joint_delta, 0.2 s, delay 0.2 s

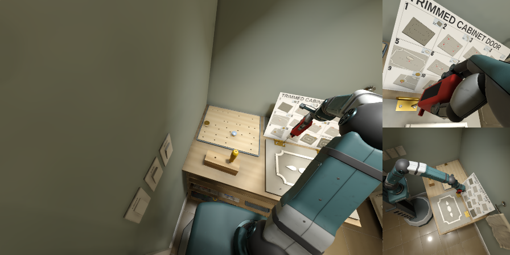R joints 24 36 88 25 8, 650 -241 219, -7 12 -99, 86 -50 -12, 36, tips 15 20 124, 27 69 126, 5 72 125. Torso joints 671. Base. Camera 13 194 816, 60 18 -78, 28 -96 0

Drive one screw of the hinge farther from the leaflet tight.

R500503512474497485t505541484i493470487m499488496 B500500500
